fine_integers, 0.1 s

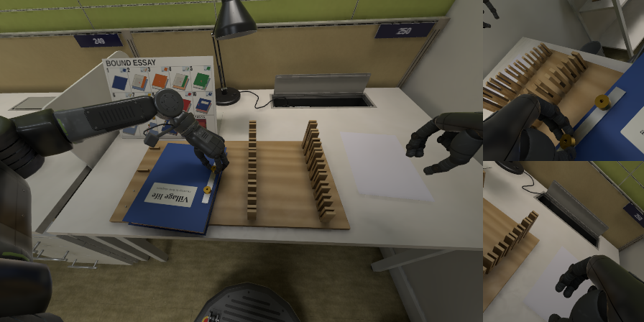R 466 -280 215, 0 0 -100, 99 17 0, 30, tips 15 25 124, 24 69 125, 7 69 126, -10 40 66, -21 39 59. L 476 198 63, 0 0 -100, 16 99 0, 14, tips 15 -33 124, 24 -61 125, 6 -63 124, -10 -43 56, -22 -42 51. Base. Head 13 40. Camera 165 19 498, 62 17 -76, 22 -98 -4
46639,-27972,21467,-20220,-24018,19,2963,1479,2458,12421,2383,6917,12546,657,6924,12552,-980,4040,6601,-2147,3892,5947,47621,19764,6259,2446,31310,63,1387,1509,-3302,12367,2406,-6123,12484,643,-6255,12437,-1003,-4320,5577,-2182,-4194,5059,0,0,0,2224,6935

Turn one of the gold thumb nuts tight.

46636,-27991,21458,-20220,-24019,16,2974,1492,2492,12423,2379,6867,12541,659,6843,12554,-981,4040,6614,-2126,3894,5952,47608,19716,6239,9589,29961,31,18,1480,-4459,11994,2328,-5661,12359,580,-5631,12232,-1015,-4345,5558,-2143,-4195,5056,-10,20,4,2239,6941
